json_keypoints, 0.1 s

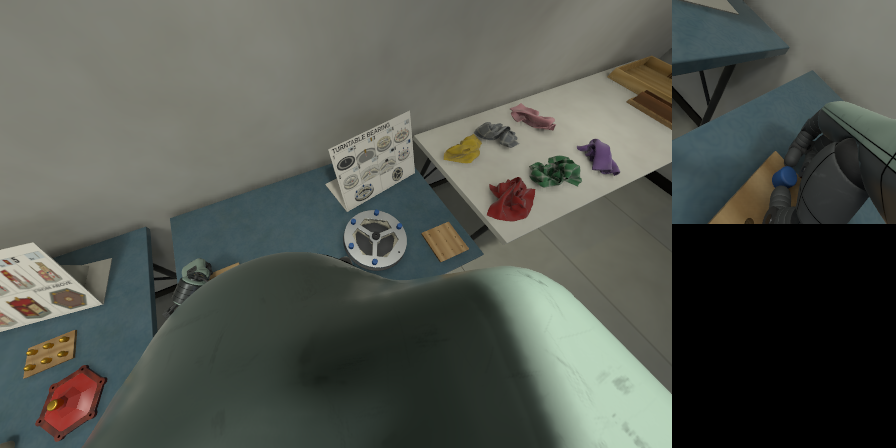R 510 321 795, 0 0 -100, 98 19 0, 15, tips 22 33 128, 23 80 131, 8 53 89, -13 48 80. Base. Camera 87 -30 1678, 41 -22 -89, -47 -88 0
{"arm": {"points": [510.2, 320.4, 915.4, 493.2, 317.3, 795.4, 527.2, 324.0, 795.4], "thumb": [22.3, 32.6, 128.3], "index": [23.3, 79.9, 130.6], "middle": [8.1, 52.7, 89.2], "ring": [-13.4, 48.3, 79.8]}, "base": [0.0, 0.0, 0.000]}

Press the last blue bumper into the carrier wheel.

{"arm": {"points": [509.9, 320.0, 912.9, 493.1, 317.2, 792.8, 527.1, 323.8, 792.9], "thumb": [22.5, 32.4, 128.2], "index": [24.0, 79.5, 130.3], "middle": [8.1, 52.9, 88.4], "ring": [-13.4, 48.3, 79.9]}}
